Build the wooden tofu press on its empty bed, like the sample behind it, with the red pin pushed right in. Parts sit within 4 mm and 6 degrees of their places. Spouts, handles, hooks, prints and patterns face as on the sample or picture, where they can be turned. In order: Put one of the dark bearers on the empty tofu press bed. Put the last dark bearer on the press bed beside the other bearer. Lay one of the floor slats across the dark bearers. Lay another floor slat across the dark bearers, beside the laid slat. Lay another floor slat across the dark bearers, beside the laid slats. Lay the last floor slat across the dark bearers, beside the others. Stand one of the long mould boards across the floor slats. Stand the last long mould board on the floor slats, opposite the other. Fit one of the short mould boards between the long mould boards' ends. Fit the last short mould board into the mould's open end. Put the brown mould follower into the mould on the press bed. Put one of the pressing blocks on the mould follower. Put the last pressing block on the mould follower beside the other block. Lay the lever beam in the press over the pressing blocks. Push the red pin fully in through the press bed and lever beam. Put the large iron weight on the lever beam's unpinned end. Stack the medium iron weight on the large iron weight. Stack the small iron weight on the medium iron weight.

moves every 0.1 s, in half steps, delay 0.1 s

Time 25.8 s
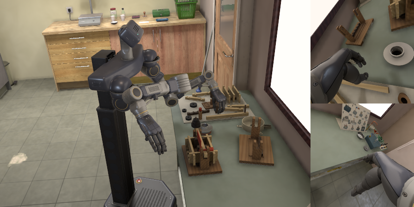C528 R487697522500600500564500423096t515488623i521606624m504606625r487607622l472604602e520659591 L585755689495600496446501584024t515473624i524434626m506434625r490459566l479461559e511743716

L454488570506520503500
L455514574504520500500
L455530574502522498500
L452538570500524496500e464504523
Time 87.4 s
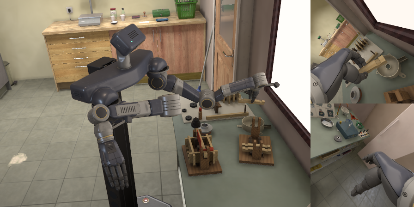C528 R454689466500600500542500409096t515488623i521606624m504606625r487607622l472604602e504651524 L631721651492599515487514402016t515470624i524439625m507439625r490457555l478458551e559703629

L495532401490506495500
L491538403492508495500
L488546405490508495500
L490554413488508495500
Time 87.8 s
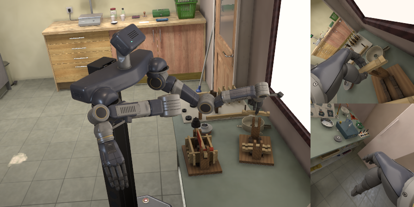C528 R454689466500600500542500409096t515488623i521606624m504606625r487607622l472604602e504651524 L631729628496600509482508402016t515470624i524439625m507439625r490457555l478458551e556705619

L492570437491508493500
L493586463491508493500
L495596486t503479493
L498594498496502498500
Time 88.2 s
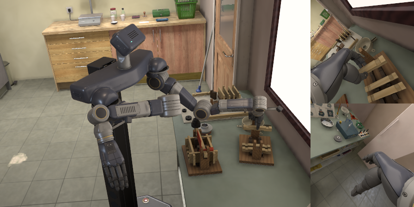C528 R454689465500600500542500409096t515488623i521606624m504606625r487607622l472604602e504651524 L629745613501600502477502403016t515470624i524439625m507439625r490457555l478458551e550712614

L498576500
L498552502
L498524502
L496506502
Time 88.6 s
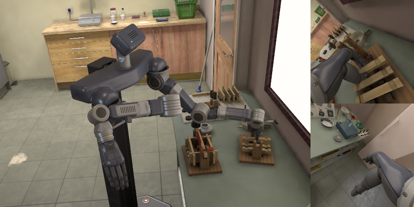C528 R454689466500600500542500409096t515488623i521606624m504606625r487607622l472604602e504651524 L629762612502600500476501403016t515470624i524439625m507439625r490457555l478458551e548716614

hold
hold
hold
hold
L498502504502500500500
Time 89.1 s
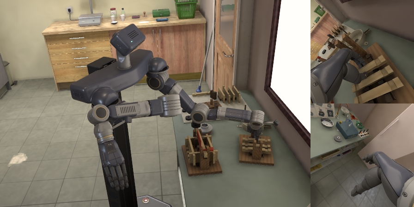C528 R454689466500600500542500409096t515488623i521606624m504606625r487607622l472604602e504651524 L629763612502600500476501403016t515470624i524439625m507439625r490457555l478458551e547716614

L499506506
L500510504502498500500
L498510502
L496510500
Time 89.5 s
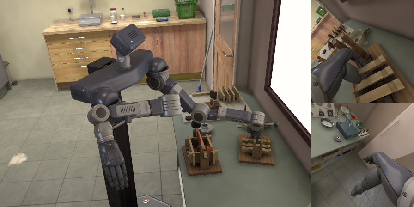C528 R454689466500600500542500409096t515488623i521606624m504606625r487607622l472604602e504651524 L629765613502600502477502403016t515470624i524439625m507439625r490457555l478458551e548715614

L496508500
L498506502
L498504502
hold
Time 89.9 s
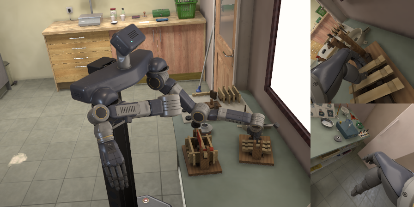C528 R454689466500600500542500409096t515488623i521606624m504606625r487607622l472604602e504651524 L629767613502600502477502403016t515470624i524439625m507439625r490457555l478458551e548715614

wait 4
L498500502
hold
hold
L498500504t502489497i499505498m499505498
L497500506t499500500i500501500m500501500
L497500506t500501500i500498500m500498500
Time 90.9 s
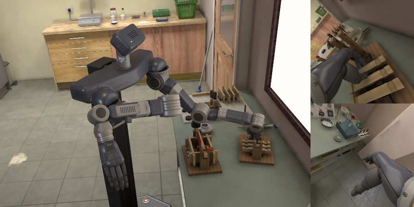C528 R454689466500600500542500409096t515488623i521606624m504606625r487607622l472604602e504651524 L629767613502600502477502403016t516470624i524439625m507439625r490457555l478458551e548715614

L497498506t500502500i500497500m500497500
L497500506t500502500i500496500m500496500
L498498504
L498490502
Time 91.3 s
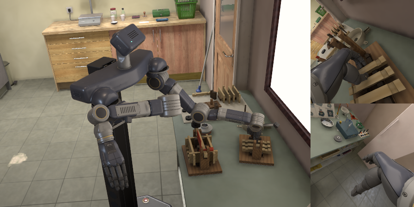C528 R454689466500600500542500409096t515488623i521606624m504606625r487607622l472604602e504651524 L629767614502600501477502403023t515474624i524436625m507436625r490457555l478458551e548716614

L498476502
L500444504
L499414508i500498500m500498500r500501501l500501501
L499398514t500499500r500501502
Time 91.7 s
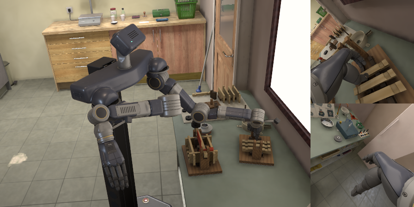C528 R454689466500600500542500409096t515488623i521606624m504606625r487607622l472604602e504651524 L629759615502600502477502403025t515474624i524435626m507435625r490457555l478458551e548716615

L498394520i500499500r500502506l501502505e521478512
L501394528r500501504l501501504
L503396534500502500500r500502507l501501506
L502398540498504500500r500501505
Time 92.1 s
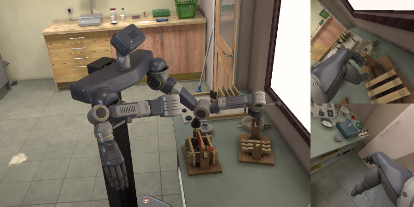C528 R454689466500600500542500409096t515488623i521606624m504606625r487607622l472604602e504651524 L630736620502600501476502403025t515473624i524433625m507433626r490459561l478460555e552712617

L500400544494506499500r500501504l500501504
L502402550492508497500r500500502l500500502
L503406554492510495500l500500501
L503408558492510495500
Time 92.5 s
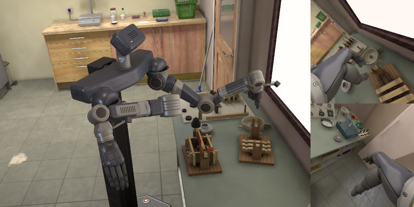C528 R454689466500600500542500409096t515488623i521606624m504606625r487607622l472604602e504651524 L631714630503600497471498404025t515473624i524433625m507433626r490460566l478461559e557705622

L503410560492510497500
L500412564492510497500
L494416568492508495500
L477424572494506495500
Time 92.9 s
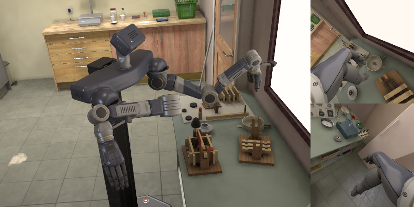C528 R454689466500600500542500409096t515488623i521606624m504606625r487607622l472604602e504651524 L632694643505599490464493407025t515473624i524433625m507433626r490460566l478461559e562696629

L461440573494506497500e507478509
L438472565494506497500e497508470
L417508551496504498500e484538452
L408540536496502498500e474558452
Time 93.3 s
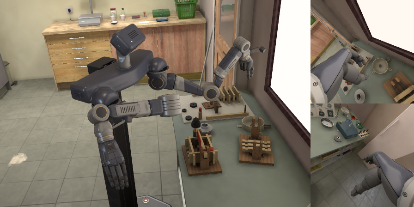C528 R454689466500600500542500409096t515488623i521606624m504606625r487607622l472604602e504651524 L622684658507599485459489409025t515473624i524433625m507433626r490460566l478461559e563692631

L410558524e468564455
L412568514498500500500e461568460
L415572506e454562452
L417574503500498502500e449554439
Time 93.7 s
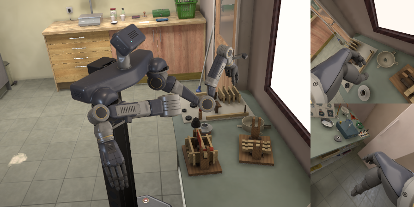C528 R454689466500600500542500409096t515488623i521606624m504606625r487607622l472604602e504651524 L603697664509598482458487410025t515473624i524433625m507433626r490460566l478461559e557705621

L420576499500496502500e444556449
L420578497500494504500e434566470
L422578497500494504500e425572487
L424578499502492502500e416574497
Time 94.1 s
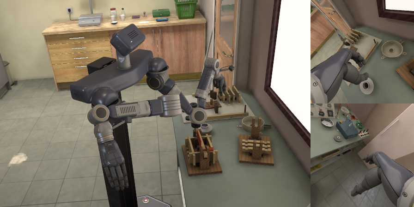C528 R454689465500600500542500409096t515488623i521606624m504606625r487607622l472604602e504651524 L586714664509598482461487409025t515473624i524433625m507433626r490460566l478461559e544719612

L423578503502492504500e405572504
L423576505502490504500e396566513
L425576507502488504500
L427574512504488504500
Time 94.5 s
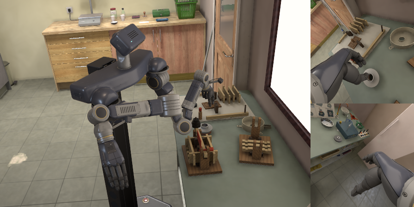C528 R454689466500600500542500409096t515488623i521606624m504606625r487607622l472604602e504651524 L569732665508598484468487406025t515473624i524433625m507433626r490460566l478461559e523735613

L428572518504486504500
L431566526504486504500
L439560533504486504500
L442556545506484505500e382488604
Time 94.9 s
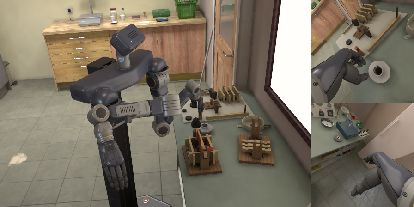C528 R454689466500600500542500409096t515488623i521606624m504606625r487607622l472604602e504651524 L554747669507599488478490403025t515473624i524433625m507433626r490460566l478461559e492745629

L444552563505482507500e408478566
L458538583505482507500e460488517
L481514599508480505500
L493500598508480503500
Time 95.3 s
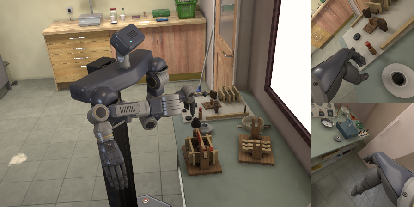C528 R454689466500600500542500409096t515488623i521606624m504606625r487607622l472604602e504651524 L544757685504600493492494401025t515473624i524433625m507433626r490460566l478461559e473742644

L497498584506484503500
L495498578506484505500e646496415
L483494581508484505500e626484459
L468488590510482505500
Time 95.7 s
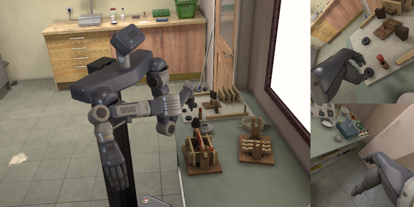C528 R454689465500600500542500409096t515488623i521606624m504606625r487607622l472604602e504651524 L544757704503600497505497400025t515473624i524433625m507433626r490460566l478461559e499744625

L461490577508486503500
L461492557
L471494532
L487496511
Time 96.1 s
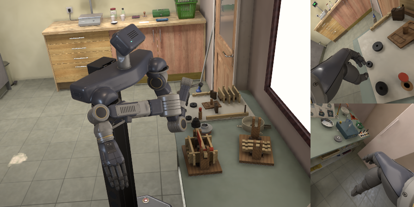C528 R454689466500600500542500409096t515488623i521606624m504606625r487607622l472604602e504651524 L536755719501600501513501401025t515473624i524433625m507433626r490460566l478461559e516740626

hold
hold
hold
hold
B499501499
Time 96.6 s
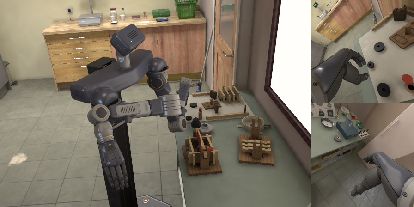C528 R454689466500600500542500409096t515488623i521606624m504606625r487607622l472604602e504651524 L536755720501600502513502401025t515473624i524433625m507433626r490460566l478461559e516740627

B495505494
B487512486
B479520478
B472527471
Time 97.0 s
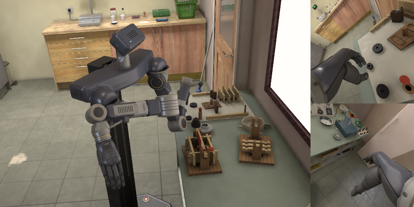C528 R449690469500600500540500408096t515488623i521606624m504606625r487607622l472604602e501651526 L538755721501600502510502401025t515473624i524433625m507433626r490460566l478461559e516740629

B466534464
B461539458
B457542454
B455544452
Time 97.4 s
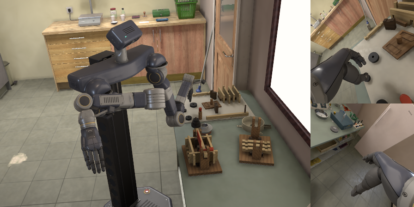C528 R429689493500600500529500404096t515488623i521606624m504606625r487607622l472604602e489651541 L547755732502600502498502400025t515473624i524433625m507433626r490460566l478461559e515740642

B455546451
B455545451
B457543453
B460540456
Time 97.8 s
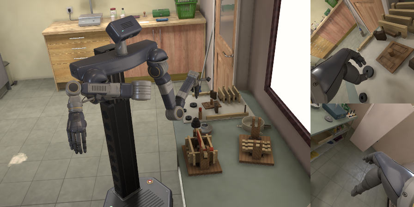C528 R408689525500600500514500401096t515488623i521606624m504606625r487607622l472604602e474651563 L560755744502600501483502401025t515473624i524433625m507433626r490460566l478461559e515740659

B464536461
B469530467
B475524474
B483517481
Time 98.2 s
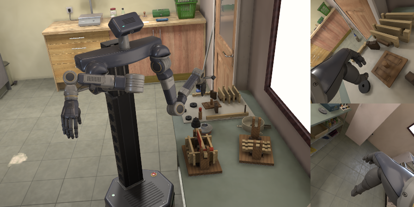C528 R395689552500600499502499400096t515488623i521606624m504606625r487607622l472604602e465651583 L572755751502600501472501404025t515473624i524433625m507433626r490460566l478461559e517740673

B491509490
hold
hold
hold
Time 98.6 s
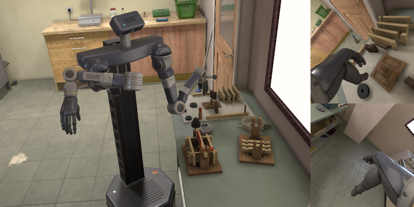C528 R393689557500600499500499400096t515488623i521606624m504606625r487607622l472604602e462651589 L575755752502600501469502405025t515473624i524433625m507433626r490460566l478461559e518740677

hold
hold
hold
hold
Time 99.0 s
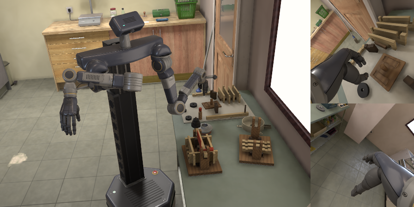C528 R393689557500600500500500400096t515488623i521606624m504606625r487607622l472604602e463651588 L575755752502600501469502405025t515473624i524433625m507433626r490460566l478461559e518740676

hold
L490504527500492496500
L481512557499484492500
L475518574499478486500
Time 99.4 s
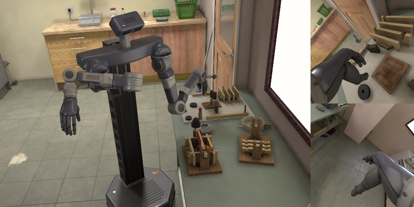C528 R393689557500600500500500400096t515488623i521606624m504606625r487607622l472604602e463651589 L573756756504600501474502404025t515473624i524433625m507433626r490460566l478461559e519740677

L475522582499474484500
L472522584500472482500
L472520584500472482500
L473518582498472482500
